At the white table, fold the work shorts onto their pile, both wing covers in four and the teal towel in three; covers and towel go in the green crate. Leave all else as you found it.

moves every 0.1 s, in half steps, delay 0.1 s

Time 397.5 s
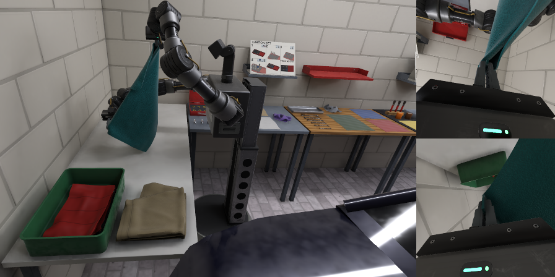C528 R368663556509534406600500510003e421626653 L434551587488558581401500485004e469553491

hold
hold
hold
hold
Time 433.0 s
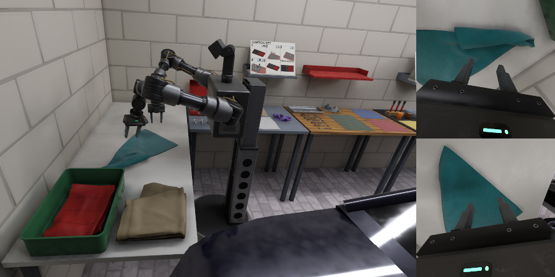C528 R418684635500600499596500527052e432585687 L401672554476597499422481441052e444585504

R456504524500478500500 L554514572500492488500e496486566
R458504524500478502500 L552516570500492488500e496490568
R460504524500478502500e500514508 L552518570502492488500e494504562
R460506522500478502500e498520510 L552520568502492488500e492516558
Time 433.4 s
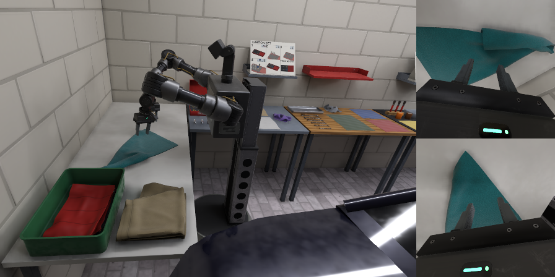C528 R409685640501600499591500542052e432586689 L412675570485599498424487436052e443584518

R462508522500480500500e496516506 L552524568502492488500e494522560
R462508522500480500500 L552526568502492488500e494524560
R464508522500478502500 L552528568502492488500e496528560
R464508522500476502500e496518502 L554530566500492488500
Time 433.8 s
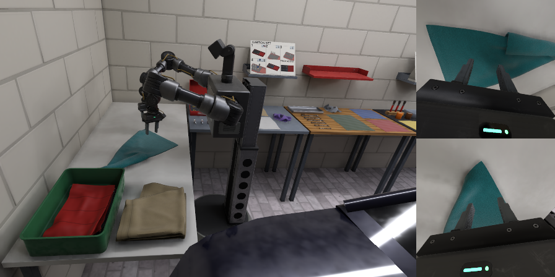C528 R401687645501600499583500556052e431589690 L423680585493600499428495431052e441588530

R468514522502478502500e494528504 L552532564500492490500
R470522520500480500500 L548538562502492496500
R472526520500484500500 L542542554502494500500
R478526516500486500500 L538540542500496500500
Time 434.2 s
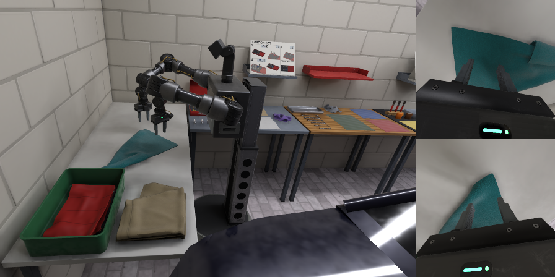C528 R393690649500600499572500569052e430593691 L434687599500600499432499427052e441594543

R484524510500488502500 L530534532500496500500
R490518506500492502500 L520526524500496500500
R494512506e498516502 L512518516
R496504502500498500500e498514502
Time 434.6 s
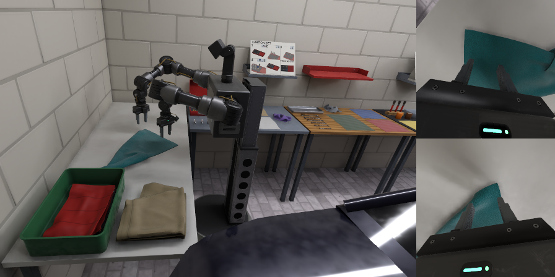C528 R390695652500600499566500575052e429597690 L440694606500600499434499425052e441601551

Re500506502 L502502500
hold
R502500500
hold
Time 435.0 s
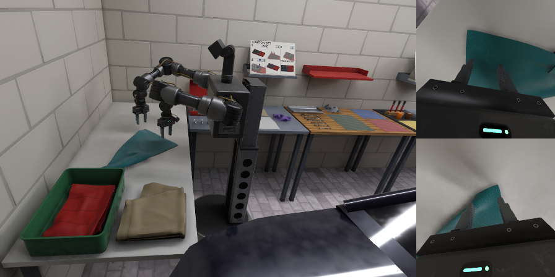C528 R389696652500600499566500576052e429598690 L441696607500600499434499425052e442602552

hold
hold
L498500500
hold
hold
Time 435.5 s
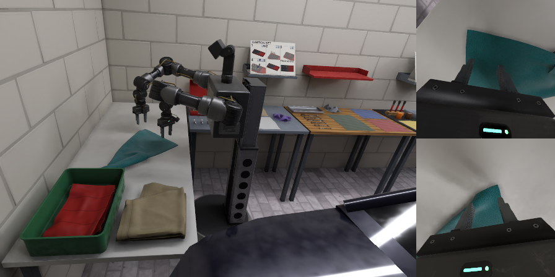C528 R389696652500600499566500576052e429598690 L440696607500600499434499425052e442602552

R500502498500500500496 L506502498500498500496
R502506498502498500500 L512506496
R504510498 L516510496502498500500
R504514496500496500500 L520514494502498500500
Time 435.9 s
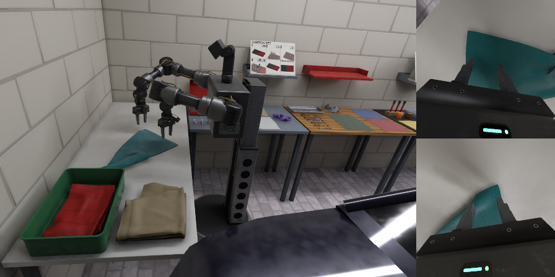C528 R389696652500600499565500576048e429599690 L442696607500600499435499424050e441602552

R504520496 L524520494500496500500
R506524498500496502500 L526524494500496500500
R506528498502496502500 L524528494500496500500
R504530498502496500500 L520530494500496500500
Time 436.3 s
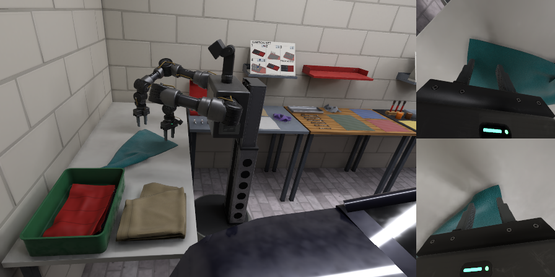C528 R390700651500600500563500577048e428601690 L446700606500600500437500423048e441606551

R502532496 L516534496e500520506
R502534496500498500500 L512534498502498500500
R502532498 L508532500
R502528500 L504528500
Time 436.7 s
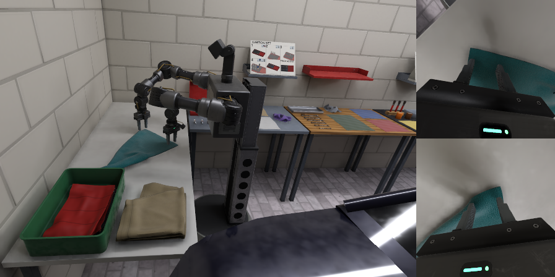C528 R391707651500600500562500579048e427605688 L450707605500600500438500421048e441611552

R500522500 L500522500
R500516500 L500516500e498524500
hold
hold
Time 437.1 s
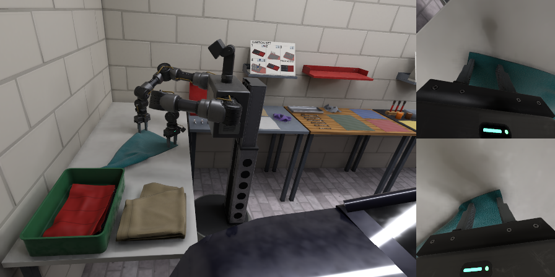C528 R391712651500600500561500579048e427609688 L450712605500600501439500421048e440615552

hold
R502504500500500500497 L500504500500500498497
L500504500500500498496
L500504500500500500508
R500504502500500498497 L500504500500500500497
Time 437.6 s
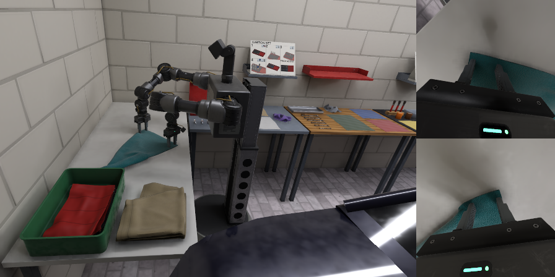C528 R391712651499600500561500579045e427609688 L450712605500600501439500421044e440616551

hold
R500504502500500500497
hold
R500504502500500500497 L500504500500500500497
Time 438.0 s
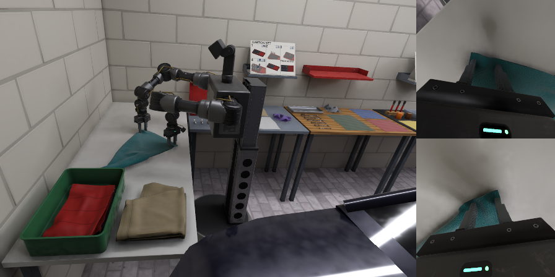C528 R391712651500600500561500579039e427609688 L450712605500600500438500421041e440616552

hold
R500504500500500500497 L500504500500500498497
hold
R500504502500500500497 L500504500500500500497
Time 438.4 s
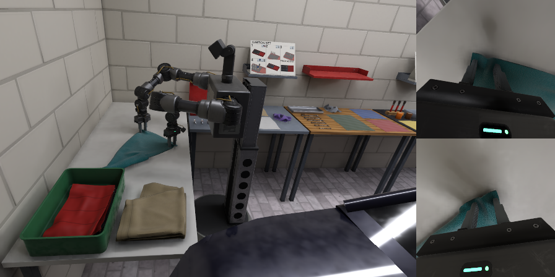C528 R391712651499600500561500579033e427609688 L450712605500600500438500421036e440616552

hold
R500504502502500498497 L500504500500500500497
hold
R500504500500500500497 L500504500500498498497
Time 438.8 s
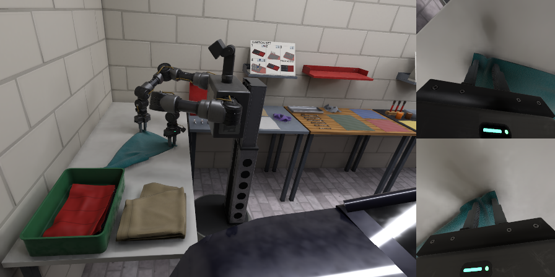C528 R391712651500600500561500579028e427609688 L450712605499600500438500421030e440616552

hold
R502504502500502500497 L500504500500500500497
hold
R500504500500500500497 L498504500500500500497
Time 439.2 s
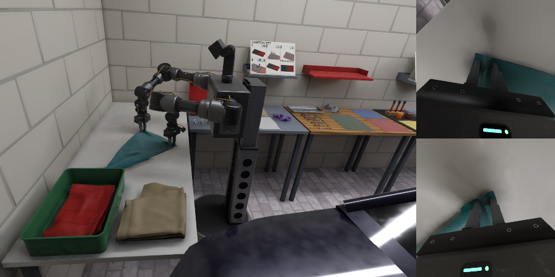C528 R391712651499600500561500579022e427609688 L450712605500600500439500421025e440616552

hold
R500504502500500498497 L500504500500500498497
hold
R500504502500500500497 L500504500500500500497
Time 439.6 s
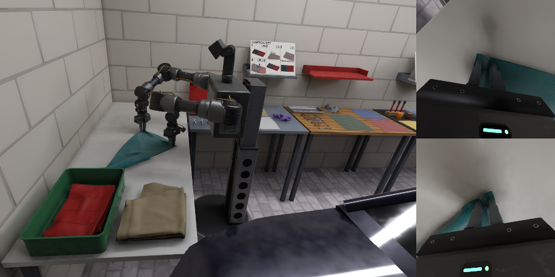C528 R391712651500600500561500579016e427609688 L450712605500600500439500421019e440616552

hold
R502504502502500500497 L500504500500500500497
hold
R500504500500500500497 L500504500502500498497
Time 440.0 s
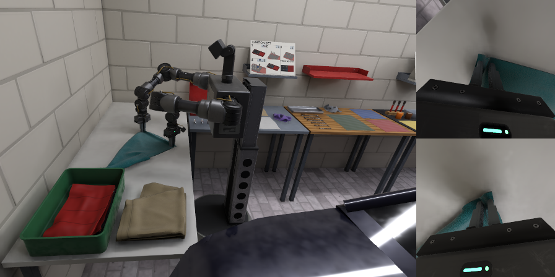C528 R391712651499600500561500579011e427609688 L450712605500600500439500421014e441616552

hold
R500504500500500498497 L500504500500500500497
hold
L498504500500500500497
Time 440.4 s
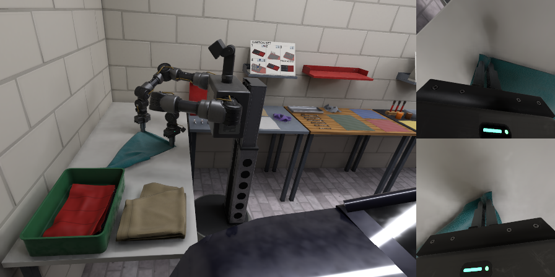C528 R391712651500600500561500579005e427609688 L450712605500600501439500421007e440616551

hold
hold
R500504500500500500508
hold
L498504498500500500508
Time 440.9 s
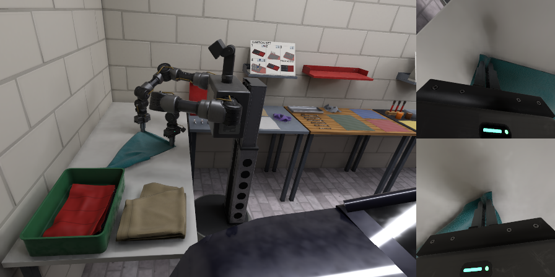C528 R391712651500600500561500579005e427609688 L450712605500600501438500421005e440616552

R500504502500500500508
hold
hold
hold
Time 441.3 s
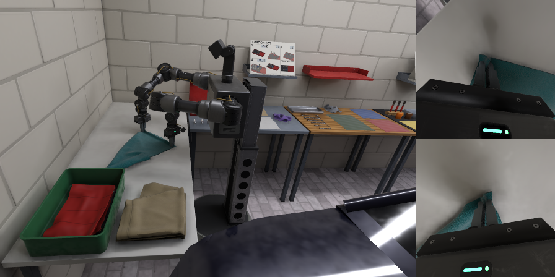C528 R391712651500600500561500579006e427609688 L450712605500600501438500421005e440616551

R500504500500500500492 L500504500500500500492
hold
hold
R500504500500500500497 L498502498
R500498500 L498498498
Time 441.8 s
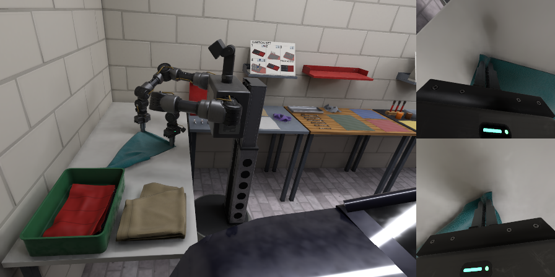C528 R391712651499600500561500579004e427609688 L450712605500600501438500421004e440616551

R500492500 L498490498
R500482498500500498500 L496480496
R500472496 L496472496498500500500
R498464492500502500500 L496466492
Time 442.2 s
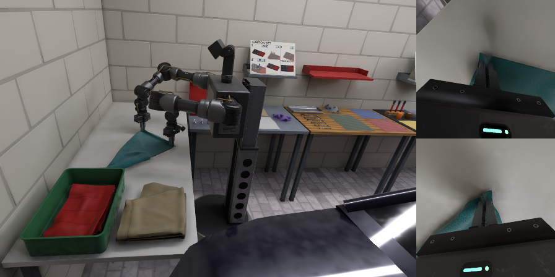C528 R391710651500600500561500579004e427608688 L449709605500600501439500421004e440615551

R498460492498504502500e504470502 L494460488496502502500
R496458490496504502500 L490456486496502502500
R494458488496504504500 L488458482494504504500
R494458486496504504500 L488460480494504504500
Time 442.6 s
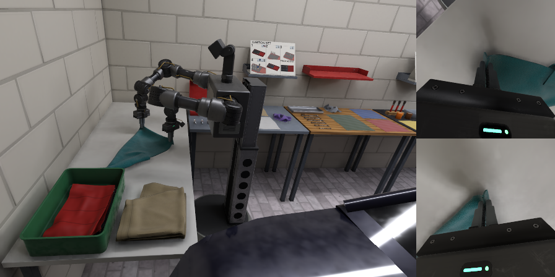C528 R390701648499600498563502578004e428602689 L448701602498600498438497422004e440608549

R494462486494504504500 L488462480494504504500e502460490
R496468488494502504500 L488468480496504504500e506452494
R496474490496502504500 L490474482496504502500e508450498
R496480492 L492480484496502502500e506464498
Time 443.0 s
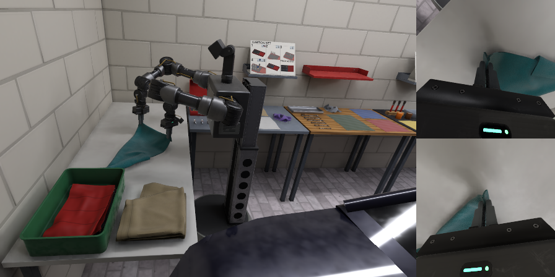C528 R389693646496600495565507576004e429598691 L445693598495600495436493424004e441600548

R496486494498502502500 L496488490e504480498
L496494494e502492498
L498498498
hold
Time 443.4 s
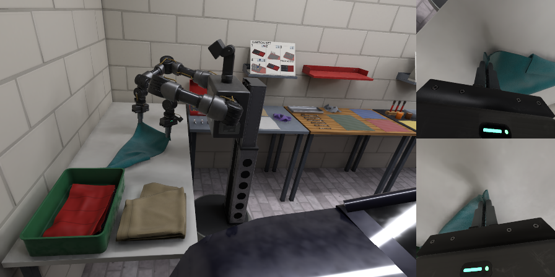C528 R388691645494600494565508575004e430596691 L444691596495600493435492424004e442594547

hold
hold
R500498498 L500498498498502502500
R500492496498502502500 L496492492498504502500
R498482492498504502500 L492482486498504502500
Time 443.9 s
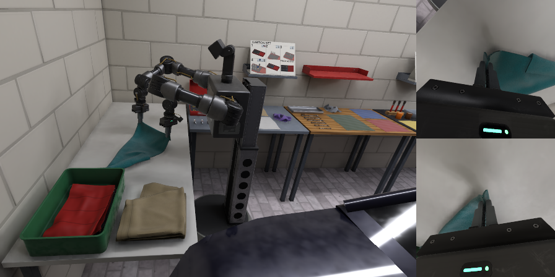C528 R388691645494600494565508575004e430596691 L444691596494600493435491425004e442594547

R496470488496506504500 L488470478496506504500
R494460482496508506500 L484460470494508506500
R494450480494510506500 L478450460494510506500e510448474
R492440476492512508500 L472442454494512508500e520424472
